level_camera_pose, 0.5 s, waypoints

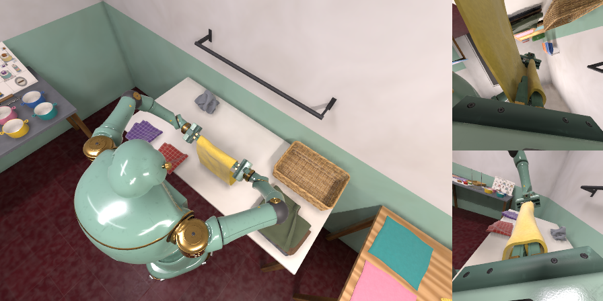R 71 1030 557, -77 7 64, 52 -53 67, 4. L -55 1033 658, 77 7 -63, 57 -51 64, 3. Base. Camera 1288, 5 86 51, 100 -6 0
R518758389423507564552447567004 L486758415577507437557449564003 B500500500

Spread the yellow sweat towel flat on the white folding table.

R518758389423507564552447567005 L486758415577507437557449564000
